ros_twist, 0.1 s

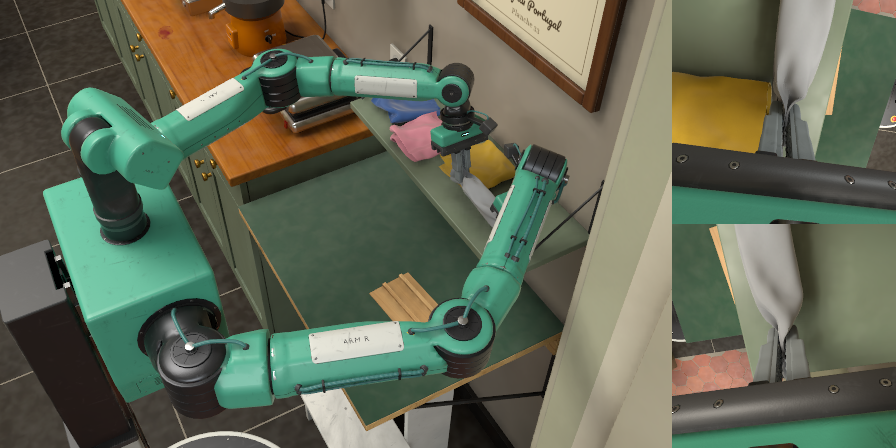R 753 -124 377, -1 26 -97, 100 0 -1, 5. L 755 51 379, -1 -26 -97, -100 0 0, 5. Base. Camera 27 -932 1504, 27 63 -72, 89 -45 -5

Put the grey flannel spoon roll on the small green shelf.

right_twist: {linear: {x: 0.000, y: 0.000, z: 0.000}, angular: {x: 0.00, y: 0.00, z: 0.00}}
right_gripper: {position: 0.007}
left_twist: {linear: {x: 0.000, y: 0.000, z: 0.000}, angular: {x: 0.00, y: 0.00, z: 0.00}}
left_gripper: {position: 0.007}
cmd_vel: {linear: {x: 0.000, y: 0.000}, angular: {z: 0.00}}
